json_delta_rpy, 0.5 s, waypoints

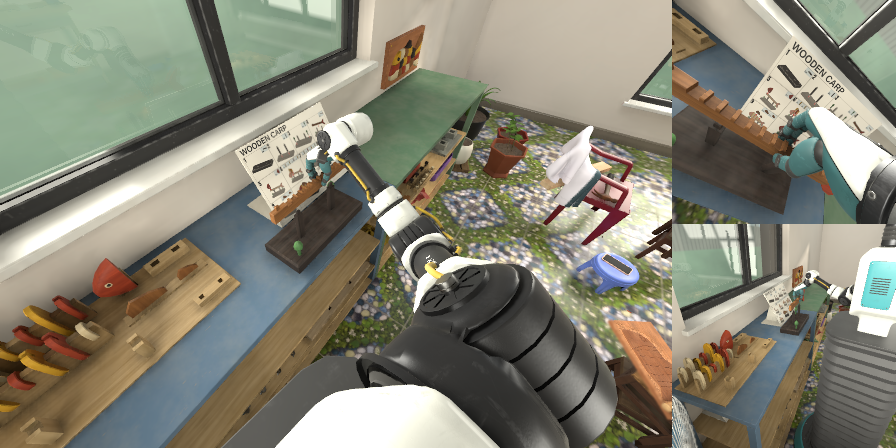R 546 -454 212, 0 0 -100, 99 17 0, 13, tips 15 33 125, 24 61 125, 6 61 125, -9 40 61, -20 37 56. Base. Head -43 49. Camera 49 -56 740, 48 -45 -76, -68 -73 0

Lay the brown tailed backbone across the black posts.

{"arm": {"position": {"x": 1.1, "y": -4.2, "z": -2.0}, "rotation": {"roll": 0.2, "pitch": 0.1, "yaw": -0.1}, "grip": 0.00, "thumb": {"thumb_x": 0.9, "thumb_y": 14.4, "thumb_z": -5.1}, "index": {"index_x": -0.9, "index_y": -6.2, "index_z": -1.7}, "middle": {"middle_x": -0.4, "middle_y": -6.6, "middle_z": -2.7}, "ring": {"ring_x": -0.2, "ring_y": 0.2, "ring_z": 0.3}, "little": {"little_x": 0.6, "little_y": 0.0, "little_z": 0.4}}}
